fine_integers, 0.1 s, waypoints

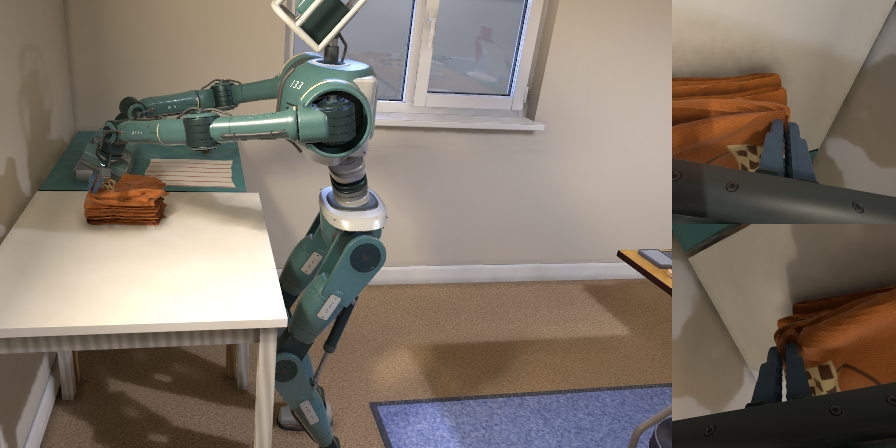R 655 -237 894, 45 13 -88, -89 5 -45, 6. L 654 -95 893, 41 -31 -86, 89 -6 45, 4. Base. Camera 320 1622 1526, -19 -90 -39, -98 17 8
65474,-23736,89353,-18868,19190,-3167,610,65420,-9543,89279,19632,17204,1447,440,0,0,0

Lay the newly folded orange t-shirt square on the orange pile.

65671,-23771,88753,-18831,19182,-3224,578,65814,-9612,88679,19688,17228,1405,0,-5,-7,0
